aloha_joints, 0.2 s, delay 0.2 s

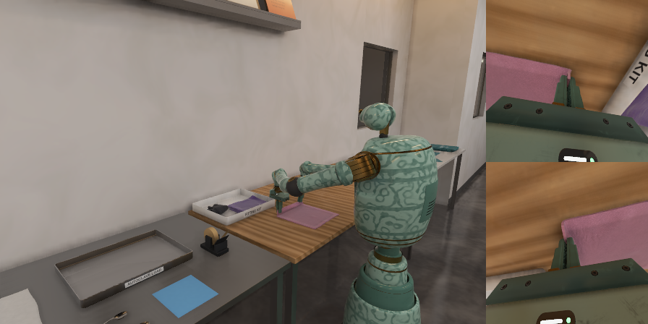R joints 64 17 -55 59 95 -100 -28, 592 -122 37, 1 28 -96, -100 1 -1, 3. L joints 71 13 -69 59 94 -106 -15, 580 110 36, 0 -1 -100, 100 -1 0, 4. Torso joints 322. Base. Camera -444 1450 706, 68 -70 -22, -71 -70 -1
[1.233, 0.224, -1.209, 1.033, 1.648, -1.855, -0.263, 0.03, 1.117, 0.300, -0.953, 1.037, 1.659, -1.738, -0.496, 0.03, 0.322, 0.000, 0.000, 0.000]

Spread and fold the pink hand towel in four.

[1.240, 0.163, -1.198, 0.889, 1.606, -1.799, -0.363, 0.05, 1.140, 0.244, -0.947, 0.899, 1.622, -1.690, -0.591, 0.00, 0.322, 0.000, 0.000, 0.000]
